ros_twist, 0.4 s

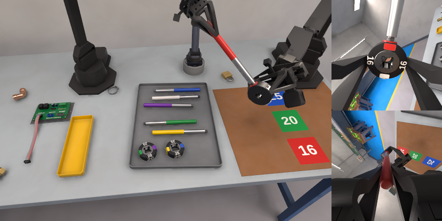R 342 -9 376, 51 62 -59, -77 4 -63, 15. L 444 112 256, 74 -67 4, -44 -52 -74, 59. Camera 839 -132 647, -67 -1 -75, 2 100 -2

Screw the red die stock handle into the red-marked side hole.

right_twist: {linear: {x: 0.006, y: -0.003, z: 0.002}, angular: {x: 1.12, y: 1.31, z: -1.31}}
right_gripper: {position: 0.005}
left_twist: {linear: {x: 0.000, y: 0.000, z: 0.000}, angular: {x: 0.00, y: 0.00, z: 0.00}}
left_gripper: {position: 0.049}
